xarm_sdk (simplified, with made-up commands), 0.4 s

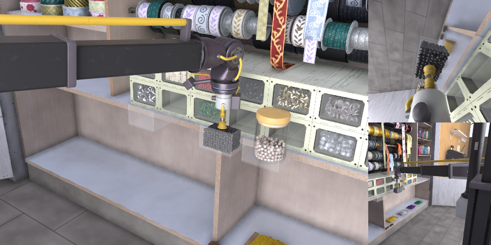R 313 963 629, 0 0 -100, -48 88 0, 0. Camera 773 153 1041, -53 75 -40, 81 59 1
arm.set_servo_cartesian([313.1, 962.9, 628.5, 180.0, 0.0, -151.5])
arm.set_gripper_position(0)

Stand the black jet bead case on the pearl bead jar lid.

arm.set_servo_cartesian([312.7, 963.4, 649.8, 180.0, -0.1, -151.5])
